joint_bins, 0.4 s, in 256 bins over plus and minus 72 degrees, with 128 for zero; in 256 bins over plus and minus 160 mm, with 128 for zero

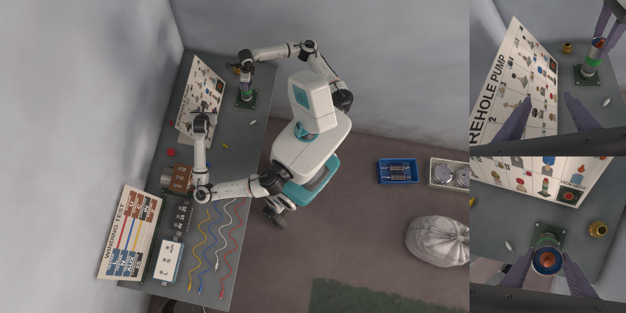R joints 83 27 -77 85 -97 99 21, 513 -128 182, 0 0 -100, 59 -81 0, 60. L joints 59 46 -47 107 -105 75 -1, 549 130 233, 40 -49 -78, -77 -63 0, 70. Torso joints 397. Base. Camera -99 541 1912, 22 -18 -96, -75 -66 -4

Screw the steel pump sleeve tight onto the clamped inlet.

128 128 129 128 128 128 149 108 128 128 128 128 128 128 128 139 128 128 128 128
